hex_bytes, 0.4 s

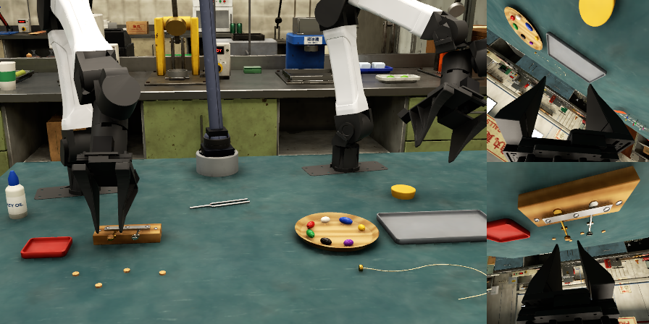R -213 341 747, 4 76 -65, 100 1 8, 33. L 366 275 948, -25 68 -69, 90 43 10, 75. Camera 390, 0 30 95, 100 0 0

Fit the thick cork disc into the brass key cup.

69081049C7F67B37FB001800800800800800800000
